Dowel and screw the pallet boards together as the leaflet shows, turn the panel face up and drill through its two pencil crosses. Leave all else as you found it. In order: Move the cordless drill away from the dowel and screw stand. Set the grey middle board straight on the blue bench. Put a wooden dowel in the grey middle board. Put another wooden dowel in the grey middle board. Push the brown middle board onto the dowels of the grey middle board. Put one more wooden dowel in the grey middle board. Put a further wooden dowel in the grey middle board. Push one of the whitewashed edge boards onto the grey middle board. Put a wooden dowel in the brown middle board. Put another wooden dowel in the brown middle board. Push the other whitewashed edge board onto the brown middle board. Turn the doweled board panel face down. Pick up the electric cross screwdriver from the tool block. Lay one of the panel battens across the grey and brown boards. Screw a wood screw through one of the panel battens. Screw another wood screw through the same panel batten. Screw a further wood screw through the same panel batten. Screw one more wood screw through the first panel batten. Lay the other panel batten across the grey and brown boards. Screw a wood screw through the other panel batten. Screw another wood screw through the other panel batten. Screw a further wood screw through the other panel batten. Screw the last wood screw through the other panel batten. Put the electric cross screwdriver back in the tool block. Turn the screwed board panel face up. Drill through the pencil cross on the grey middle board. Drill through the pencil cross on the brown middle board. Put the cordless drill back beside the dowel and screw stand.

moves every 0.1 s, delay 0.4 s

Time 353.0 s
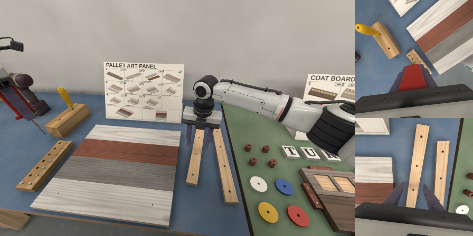C540 R520618347500600499597500476064e577547298 L372575344500600500582501442042e378517270 E500540

hold
hold
R500499500500500500460
R500499500500500500460
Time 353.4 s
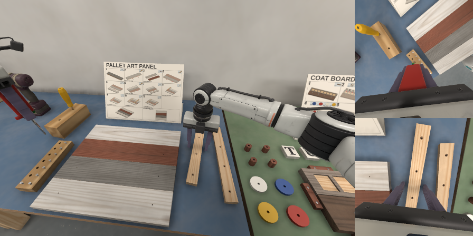C540 R521624350500600500597500476064e575550298 L372575344500600500582501442042e378517270 E500540

R500500500500500500460
hold
R500500500500500500460
R500500500500500500490
R500500499500500500490
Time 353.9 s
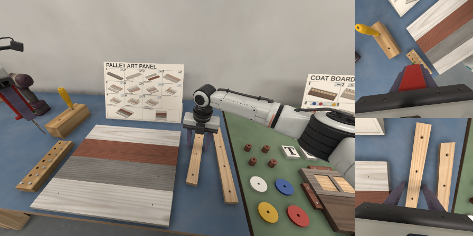C540 R521625350500600500597500476064e575551298 L372575344500600500582501442042e378517270 E500540

R500500499500500500490
R500500500
hold
hold
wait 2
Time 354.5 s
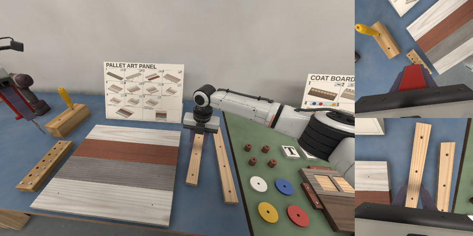C540 R521626350500600500597500476039e575551298 L372575344500600500582501442042e378517270 E500540

R500488500
R500476500e502485502
R500471500
R499473498
R492479493500498500500
R484486486500496501500
R475491478499495501500
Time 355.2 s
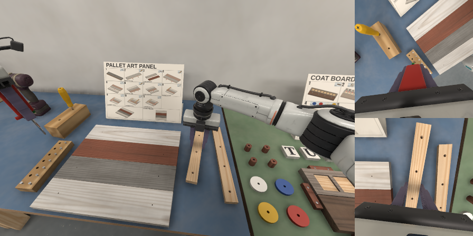C540 R521622350500600500597500476039e576548299 L372575344500600500582500442042e378517270 E500540

R468495472499495501500
R465500468500496500500
R467504467500496499500
R468508468500497499500e481501503
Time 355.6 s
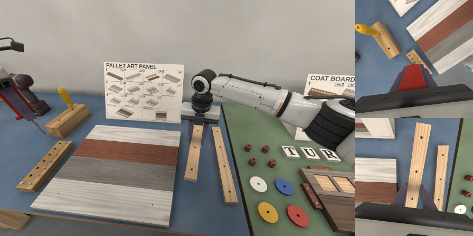C540 R517612347499600500598501479039e576544299 L372575344500600500582500442042e378517270 E500540

R470509470500497499500
R482506482
R495502494
R500500499500500501500
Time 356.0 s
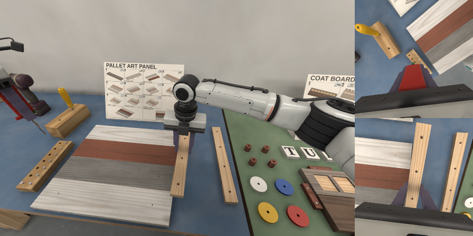C540 R502611333500600500599500486039e570545300 L372575344500600500582500442042e378517270 E500540

hold
hold
hold
hold
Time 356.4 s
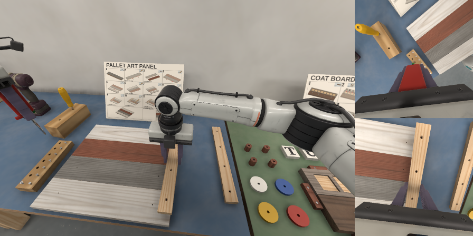C540 R494614325501600500599499488039e565545301 L372575344500600500582501442042e378517270 E500540

R490504500
R479509501
R475511500
R477510500
R485509501
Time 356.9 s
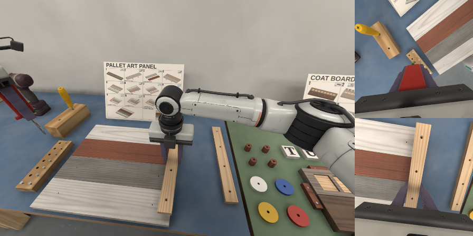C540 R494614325500600501599500488039e565545301 L372575344500600500582501442042e378517270 E500540

R492508501
hold
hold
hold
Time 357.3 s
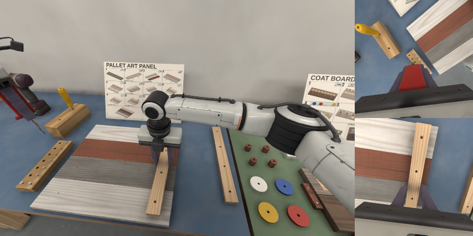C540 R485618325501600500599499488039e555548301 L372575344500600500582501442042e378517270 E500540

hold
R500500500
hold
hold
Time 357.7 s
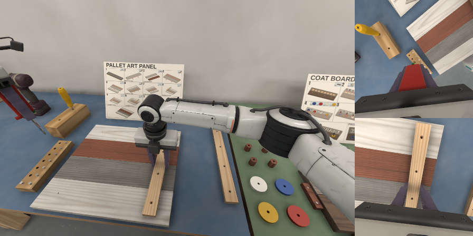C540 R482621326500600501599500488039e553549300 L372575344500600500582501442042e378517270 E500540

hold
hold
hold
R500499499
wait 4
R500501499
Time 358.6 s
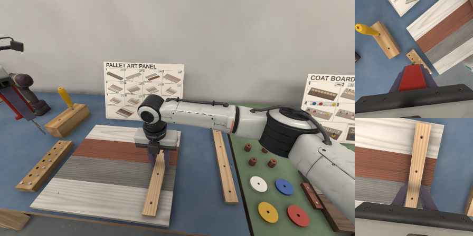C540 R482621325500600500599500488039e553549300 L372575344500600500582501442042e378517270 E500540

R500502499
R501502499
R501502500
R501502500500499500515
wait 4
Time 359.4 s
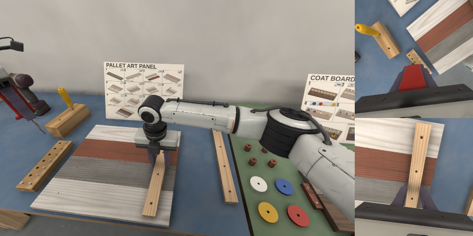C540 R482621325500600500599500488039e553549300 L372575344500600500582501442042e378517270 E500540

hold
R500488500 L503515502500501500500
R502477500 L505531504
R512477500 L504531503500501500500
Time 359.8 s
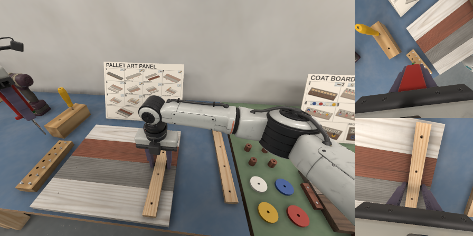C540 R483621325500600500599500489054e553549300 L372575344500600500582500442042e378517270 E500540

R524483499 L503521502
R537488499e536491500 L502515501
R545493499 L500513500
R548495500 L500507500
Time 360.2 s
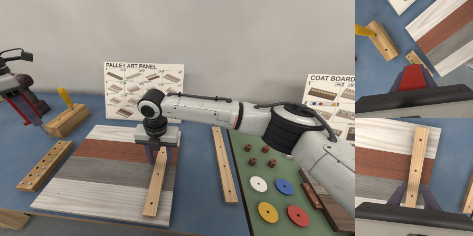C540 R483615325500600500599500489054e554547301 L373584345499600500581500442042e378520270 E500540

R548495500 L500501500
R548496500
R549497499
R549497500499501499500
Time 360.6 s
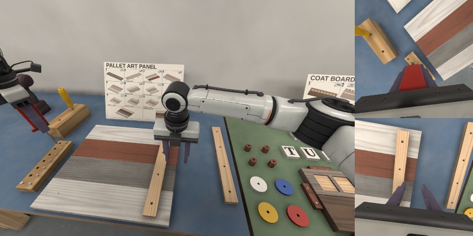C540 R500611325500600501599501489054e569544300 L373591346500600500581500441042e377523270 E500540

R548497500
R548497500e537494479
R545498500
R527498501
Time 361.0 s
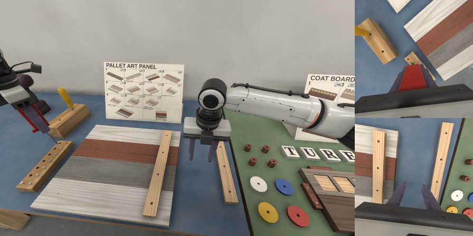C540 R522609325500600501599501489054e589544295 L373591346500600500581500441042e377523270 E500540

R509499500
hold
hold
hold
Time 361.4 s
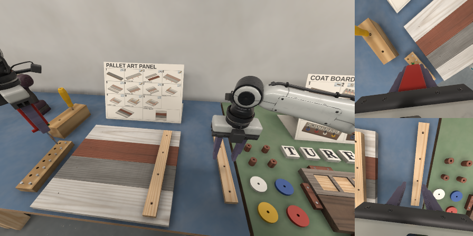C540 R540608325500600500599500488054e605542286 L373591346500600500581500441042e377523270 E500540

L503502497
L506506495500500499500
L505506495
L504505497
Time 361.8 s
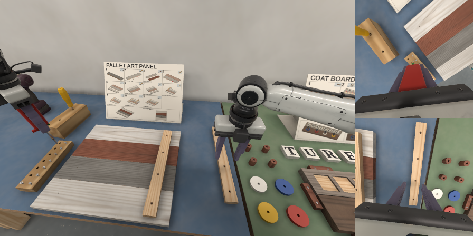C540 R542607325500600500599500488054e606542285 L373591346500600500581500441042e377523270 E500540

L503504499
L501504500
L500503500
L500505499
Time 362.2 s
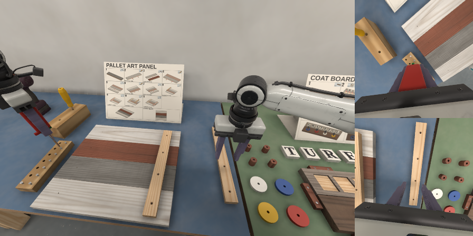C540 R542607325500600500599500488054e606542285 L375593344500600500581500441042e376524269 E500540

hold
hold
hold
hold
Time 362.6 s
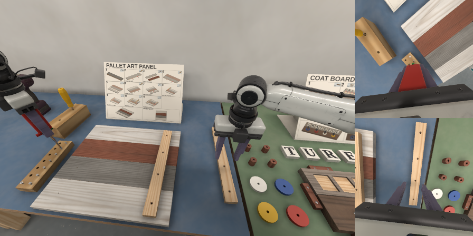C540 R542607325500600500599500488054e606542285 L376595344500600500581500441042e375525269 E500540

hold
hold
hold
hold
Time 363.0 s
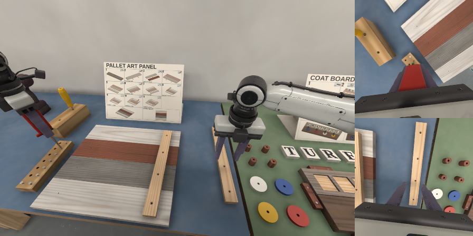C540 R542607325500600500599500488054e606542285 L376595344500600501581500441042e375525269 E500540

L499496499
L500488500
R500500500 L503477500
L509470498
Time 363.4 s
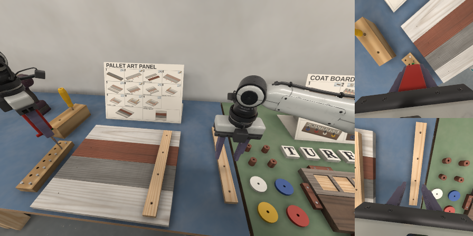C540 R542607325500600500599500488054e606542285 L376595344500600501581500441042e375525269 E500540

L522473494
L537479490e499488495
L545485488e500489496
L549490487e501493499
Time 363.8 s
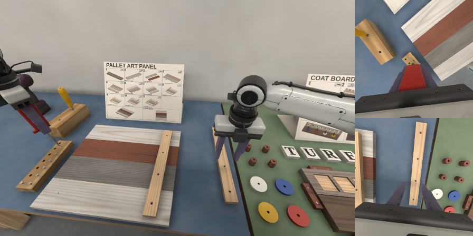C540 R542607325500600500599500488054e606542285 L377589344501600500581500441042e375523268 E500540

L550496487e503494502
L550498487
L551499487
L551499487
